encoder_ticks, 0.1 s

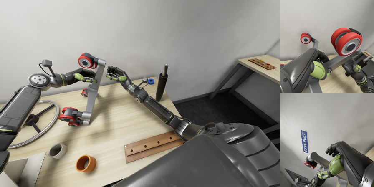R joints 19 20 -27 102 25 3 110, 561 -62 323, 29 84 46, 94 -33 0, 53, tips 15 13 124, 21 81 126, 4 81 125, -13 82 121, -28 83 109. L joints 62 30 -52 75 106 -51 24, 588 21 285, -29 -83 -47, -94 34 -1, 22, tips 15 -30 124, 20 -67 125, 4 -68 125, -13 -69 122, -28 -67 110. Torso joints 363. Base. Head -25 48. Camera 96 -34 630, 60 -28 -75, -42 -91 0
2269,2277,1745,3204,2330,2079,3298,53,15,13,124,21,81,126,4,81,125,-13,82,121,-28,83,109,2758,2392,1460,2900,3249,1470,2316,22,15,-30,124,20,-67,125,4,-68,125,-13,-69,122,-28,-67,110,363,0,0,2048,1764,2594

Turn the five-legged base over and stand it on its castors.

2285,2240,1745,3197,2320,2054,3282,46,15,17,124,21,78,126,4,78,125,-13,77,121,-28,79,109,2761,2396,1459,2904,3248,1469,2323,8,21,-71,102,20,-44,117,5,-56,121,-12,-63,120,-27,-63,109,363,0,0,2048,1765,2594
